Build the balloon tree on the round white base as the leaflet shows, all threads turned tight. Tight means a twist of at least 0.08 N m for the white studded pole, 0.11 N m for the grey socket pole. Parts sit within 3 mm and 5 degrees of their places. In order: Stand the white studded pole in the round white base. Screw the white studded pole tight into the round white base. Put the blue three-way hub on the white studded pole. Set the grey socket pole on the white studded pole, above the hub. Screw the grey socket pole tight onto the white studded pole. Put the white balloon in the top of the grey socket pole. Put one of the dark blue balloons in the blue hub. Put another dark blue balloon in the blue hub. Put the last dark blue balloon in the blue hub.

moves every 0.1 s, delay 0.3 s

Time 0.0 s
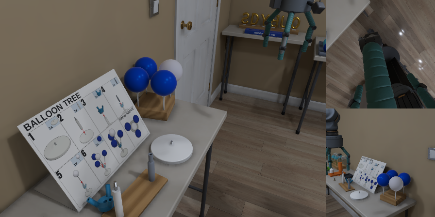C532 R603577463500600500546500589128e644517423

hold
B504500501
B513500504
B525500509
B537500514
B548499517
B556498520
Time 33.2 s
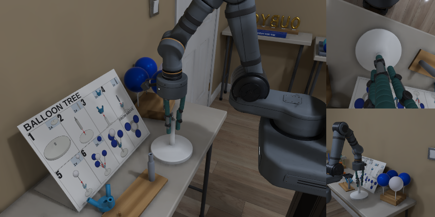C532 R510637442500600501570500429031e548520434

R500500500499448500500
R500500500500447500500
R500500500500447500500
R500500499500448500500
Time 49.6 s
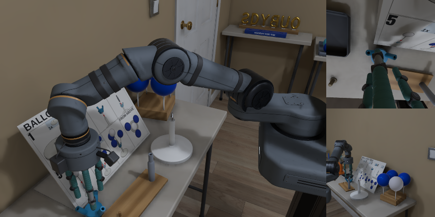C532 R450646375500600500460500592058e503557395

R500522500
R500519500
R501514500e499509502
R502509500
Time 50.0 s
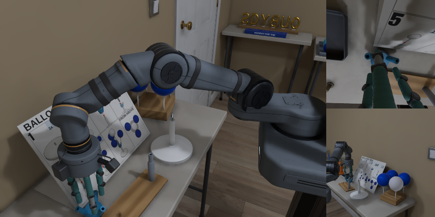C532 R450654376500600500460500592058e502561394

R502507500
R502507499
R501505500
R500503501500500500486
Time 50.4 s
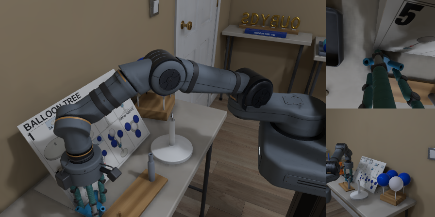C532 R451659375500600500460500592058e502563395

hold
hold
hold
hold
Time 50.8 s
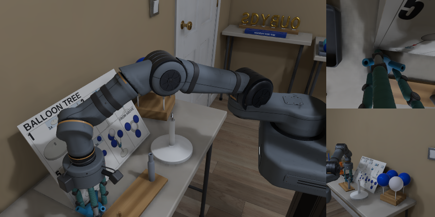C532 R451661375500600500460500592055e502564395

hold
hold
hold
R501494499
R501486499
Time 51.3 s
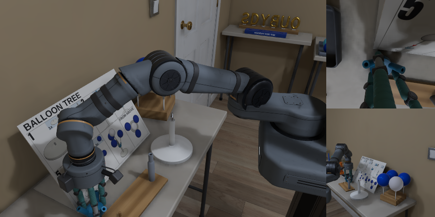C532 R451661375500600500460500592048e502564395

R503474501
R506466503
R513465512
R520470523500499499500
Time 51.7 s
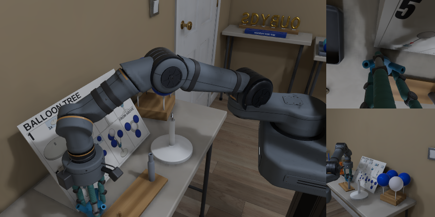C532 R452655375500600500460500592048e503560395

R526473533
R530476537500499499500
R532477538
R532478538
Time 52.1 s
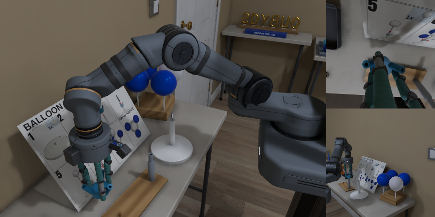C532 R459641384499600500459500591048e512546403

R532478538501499498500
R532478538
R532478538500499499500
R532478539500499499500
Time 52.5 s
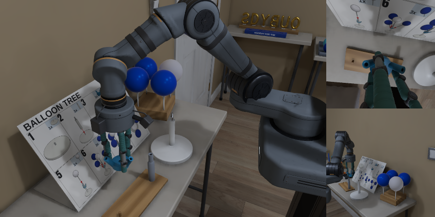C532 R473631400499600500458500591048e525533417

R532478539
R532479538
R532479537501499499500
R532479538
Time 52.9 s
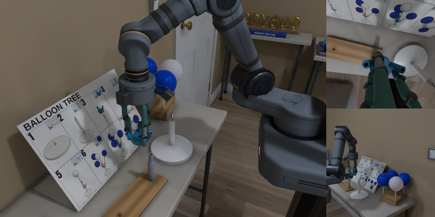C532 R487621417499600500457500590048e541524429

R532480538500499499500
R530483536500499498500
R525488529
R518494521
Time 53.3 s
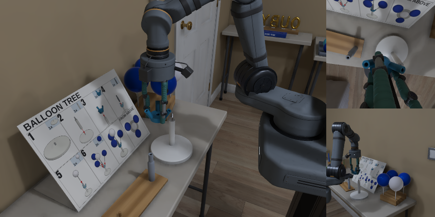C532 R501612432499600500455500589048e557519438

R510501512
R503506505
R500505501
R500502500
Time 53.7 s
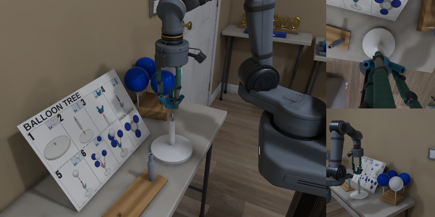C532 R510610442500600500455500589048e566518442

R500500500500499501500
hold
R500500500500500500500
R500501500
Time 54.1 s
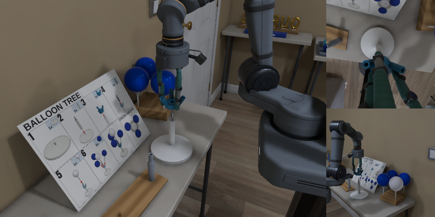C532 R510611442500600500454500589048e565518442

R500505500
R500509501
R500514501
R501517501
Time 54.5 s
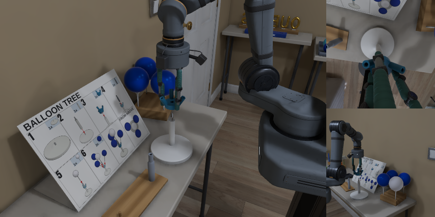C532 R510612442500600500454500589048e565518442

R500517501
R500516500
R500515500
R500514500
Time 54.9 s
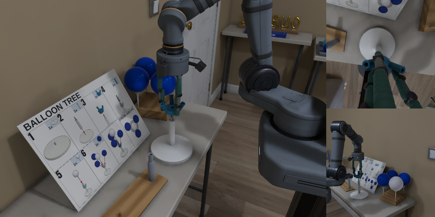C532 R510619443500600500454500589048e562519443

R500513500
R500510500
R500505500
hold
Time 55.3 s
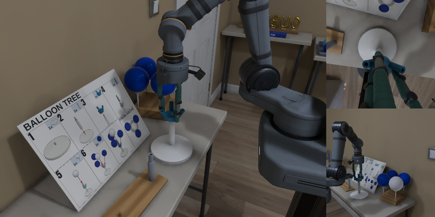C532 R510625443500600500454500589048e559519443

hold
R500502500500500500518
hold
hold
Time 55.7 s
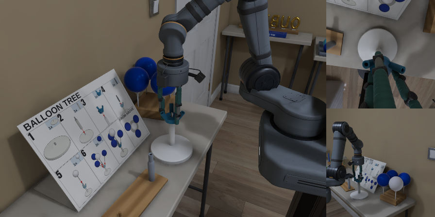C532 R510626443500600500455500589048e559520443

hold
hold
hold
R500497500
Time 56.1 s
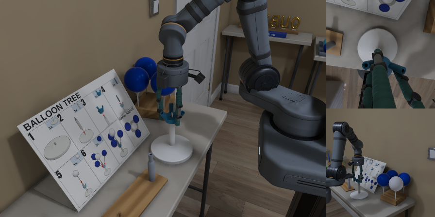C532 R510627443500600500455500589067e559520443

R500491500
R500480500
R500467500
R500461498500499500490
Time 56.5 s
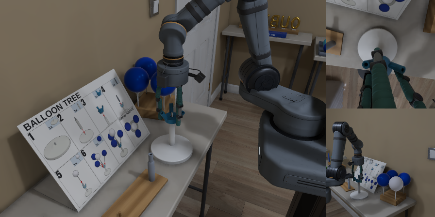C532 R510625443500600500455500589067e560519443

R500461496500497499500
R498472489500491499500
R496488479500484500500
R492502468500475500500
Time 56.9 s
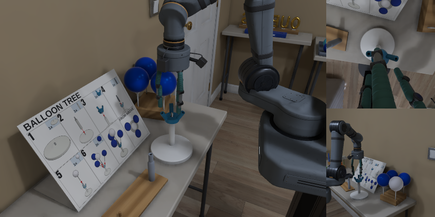C532 R510609442500600500453500588061e566518442

R488510459500467499500
R483515455500463499500
R479519456500461500500
R478520459500461501500
